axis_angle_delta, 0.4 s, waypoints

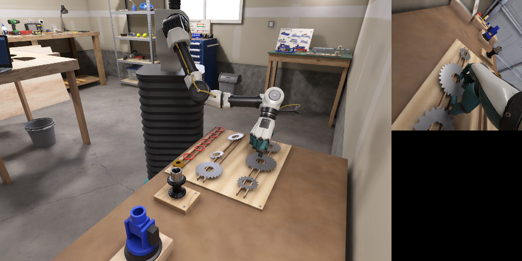R 387 -577 817, 0 0 -100, -49 -87 0, 30, tips 16 16 107, 16 79 108, 6 44 74, -10 41 66, -21 39 60. Base. Camera 138 -1354 1300, -2 90 -44, 100 2 0

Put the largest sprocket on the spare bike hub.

position: 0.0 0.0 -2.2; rotation: 0.28 0.21 -0.94 0.3; thumb: -0.1 0.0 0.1; index: 0.0 -0.1 0.0; middle: 0.0 0.0 -0.1; ring: 0.0 0.0 0.0; little: 0.0 0.0 0.0
base: 0.0 0.0 0.0
